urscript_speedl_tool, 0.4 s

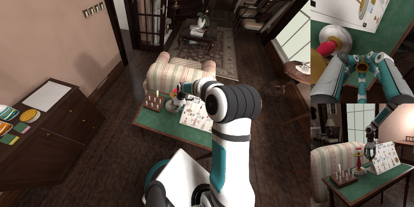R 185 756 460, 0 100 0, -80 0 -61, 22, tips 0 -18 146, 18 -6 147, 11 16 146, -12 16 146, -18 -6 146. Base. Camera 1705, 0 83 56, 100 0 0

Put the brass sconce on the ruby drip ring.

speedl(in_tool([-0.080, -0.068, -0.202, 0.00, 0.00, 0.00]), a=5)
rq_move(244)
set_thumb([0.000, 0.000, 0.000])
set_index([0.000, 0.000, 0.000])
set_middle([0.000, 0.000, 0.000])
set_ring([0.000, 0.000, 0.000])
set_little([0.000, 0.000, 0.000])
set_base([0.000, 0.000, 0.000])
